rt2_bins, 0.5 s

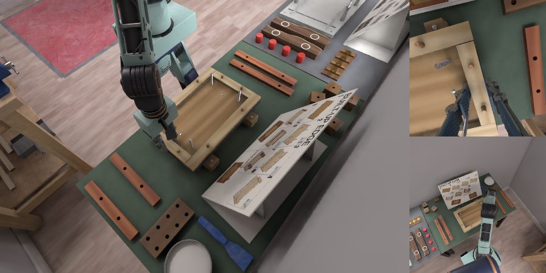R 404 -313 82, 0 0 -100, 0 -100 0, 31. Base. Camera 734 -465 706, -35 34 -87, 75 66 -5

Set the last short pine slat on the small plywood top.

0 128 128 128 128 128 128 174 128 128 128
